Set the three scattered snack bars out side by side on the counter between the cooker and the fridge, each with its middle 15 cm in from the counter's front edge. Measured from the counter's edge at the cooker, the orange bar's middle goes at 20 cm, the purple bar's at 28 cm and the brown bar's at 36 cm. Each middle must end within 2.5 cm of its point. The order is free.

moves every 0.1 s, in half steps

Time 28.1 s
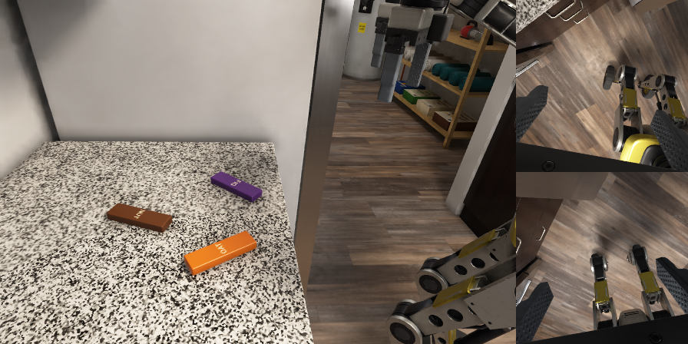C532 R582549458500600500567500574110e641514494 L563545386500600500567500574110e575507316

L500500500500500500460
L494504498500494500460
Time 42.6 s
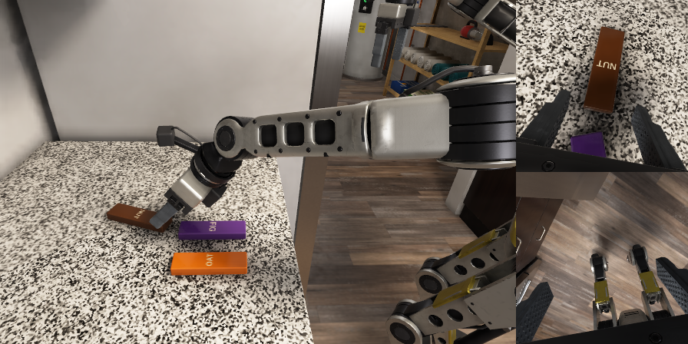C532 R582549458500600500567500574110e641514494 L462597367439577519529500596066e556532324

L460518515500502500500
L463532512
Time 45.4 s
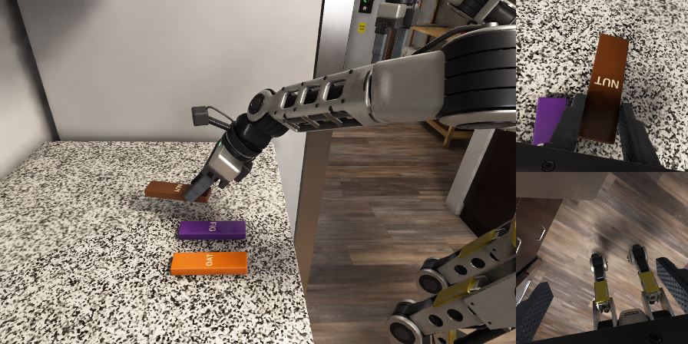C532 R582549458500600500567500574110e641514494 L475593378436576507511500599035e557523326

L570510529501482498500
L561522525503482499500
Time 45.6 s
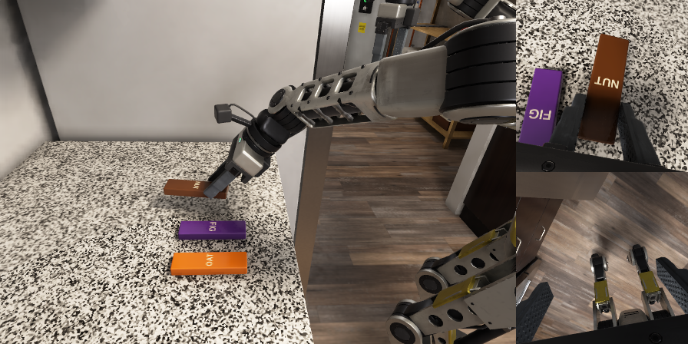C532 R582549458500600500567500574110e641514494 L483594381436577502504500600035e557522326

L546536520500484500500
L529542513500488500500
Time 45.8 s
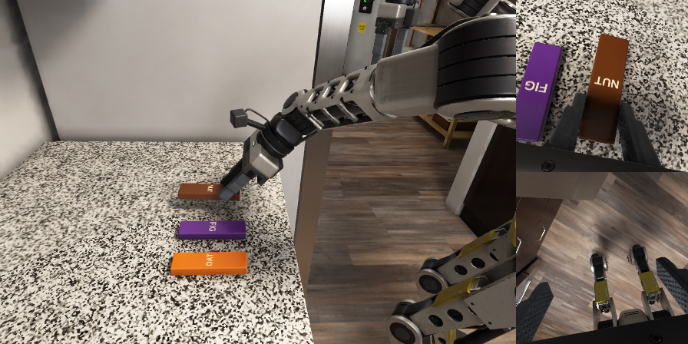C532 R582549458500600500567500574110e641514494 L488597383436576499498500600035e556521329

L513538505
L504526501
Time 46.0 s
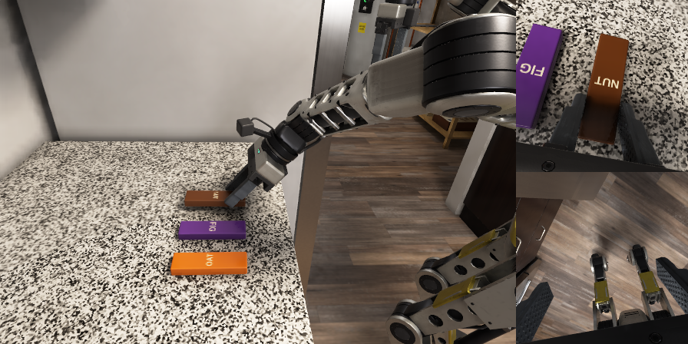C532 R582549459500600500567500574110e641514494 L490602384436577497495500600035e554522331

L500514500
L500506500500498500531
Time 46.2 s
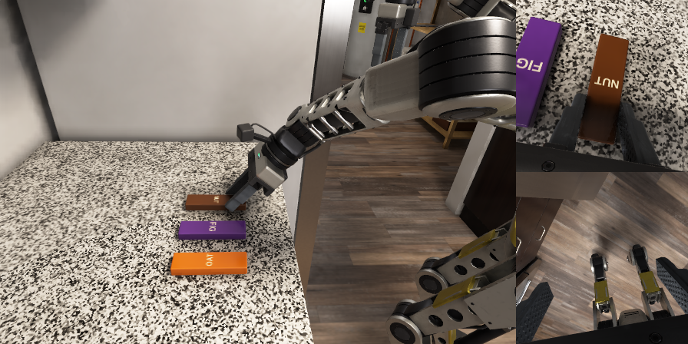C532 R582549458500600500567500574110e641514494 L490604384436577497496500600035e554523331

L500502500
L500502500500500500500
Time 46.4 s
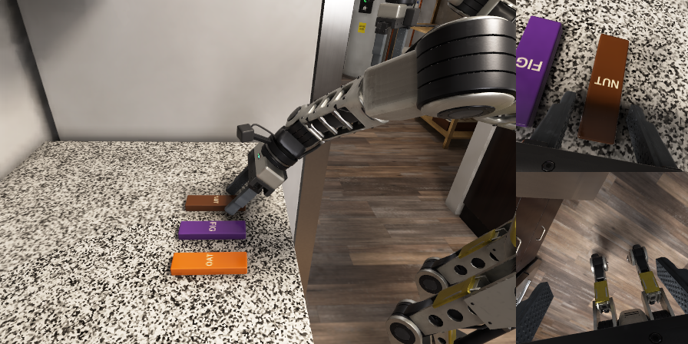C532 R582549459500600500567500574110e641514494 L490604384436577497495500600066e553522332

hold
hold
hold
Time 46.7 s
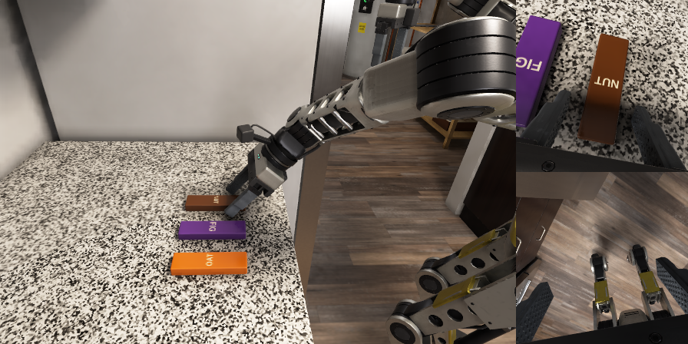C532 R582549458500600500567500574110e641514494 L490604384436577497495500600066e553523332

L501478498
L501458498
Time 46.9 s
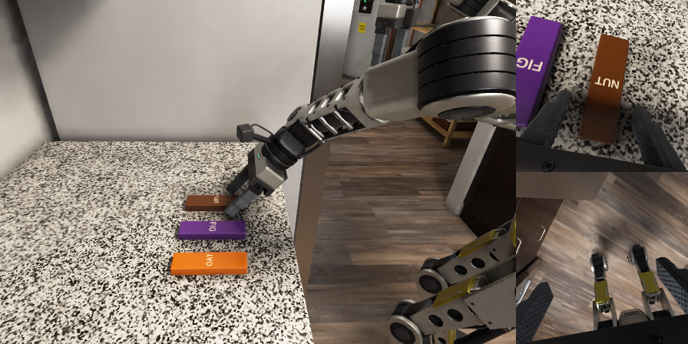C532 R582549459500600500567500574110e641514494 L490602384436577497495500600066e554522331

L506454500
L516458498
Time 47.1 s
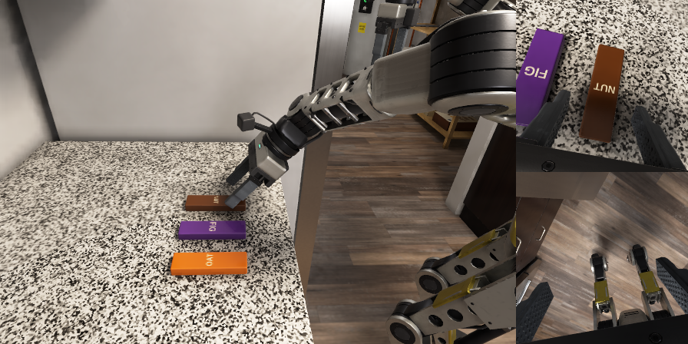C532 R582549458500600500567500574110e641514494 L490597384436577497495500600066e556521329

L532444495
L545426494
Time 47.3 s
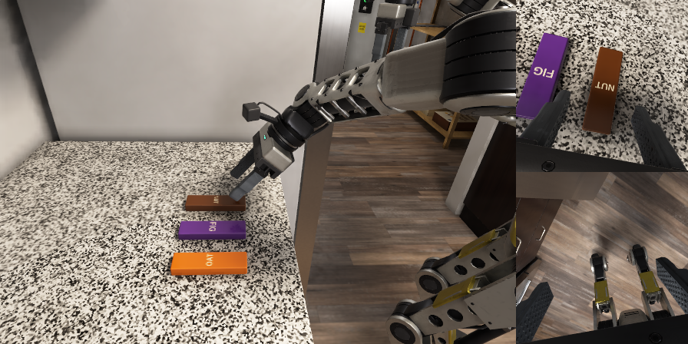C532 R582549458500600500567500574110e641514494 L493592383436577497495500600066e558520326

L552424494e535492458
L550434493
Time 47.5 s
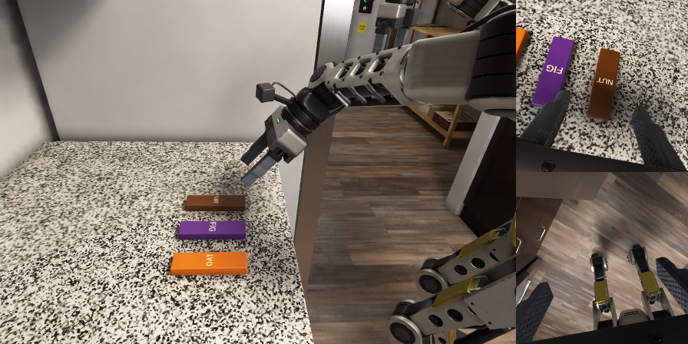C532 R582549458500600500567500574110e641514494 L499583382436576497495500600066e562519321

L537454493
L523470496
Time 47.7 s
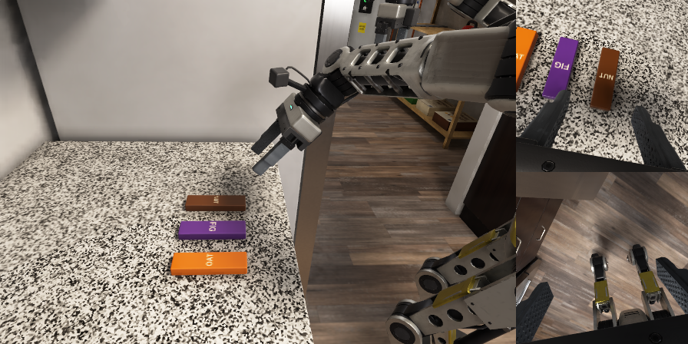C532 R582549458500600500567500574110e641514494 L503578382436577497495500600066e565518318

L510486497
L503496499
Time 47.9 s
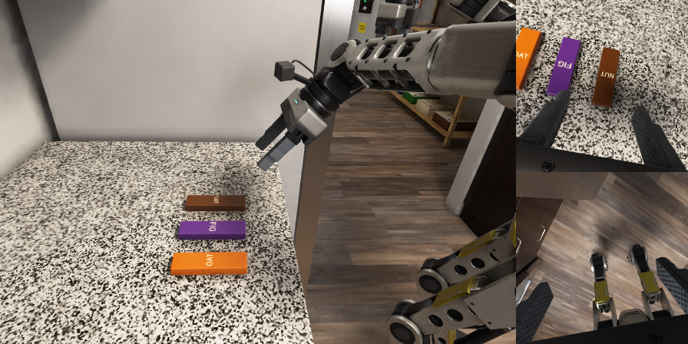C532 R582549458500600500567500574110e641514494 L505576381436577497495500600066e566517318

hold
hold
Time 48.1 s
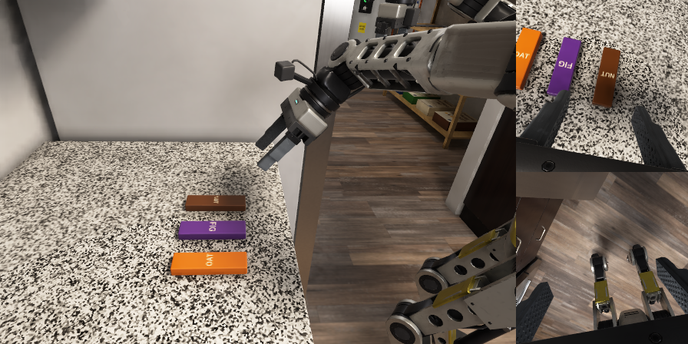C532 R582549458500600500567500574110e641514494 L505576381436577497495500600066e566517318

hold
hold
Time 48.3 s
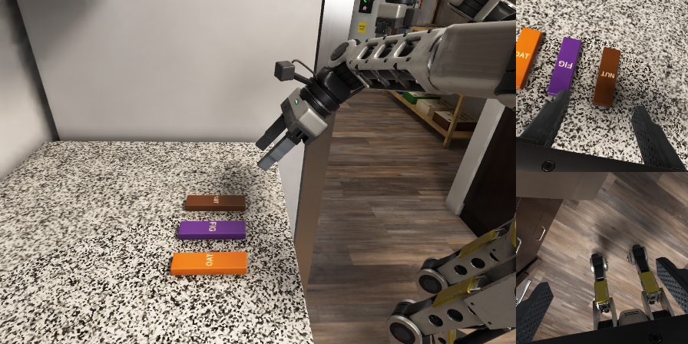C532 R582549458500600500567500574110e641514494 L505576381436577497495500600066e566517318

hold
hold
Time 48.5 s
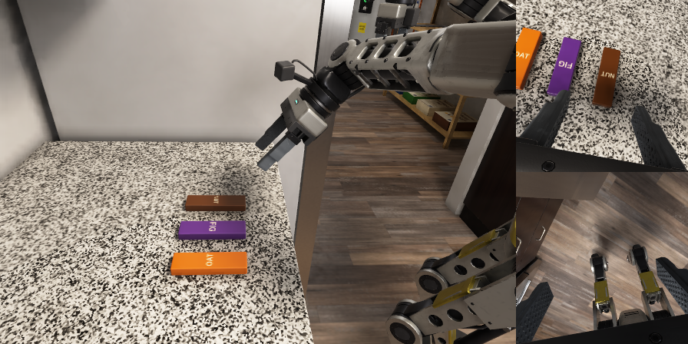C532 R582549458500600500567500574110e641514494 L505576381436577497495500600066e566517318

hold
hold
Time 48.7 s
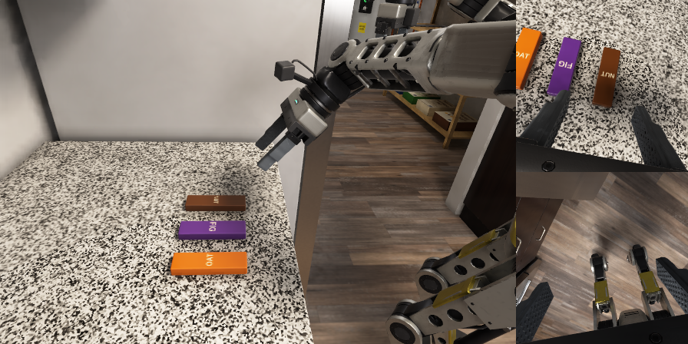C532 R582549458500600500567500574110e641514494 L505576381436577497495500600066e566517318

done
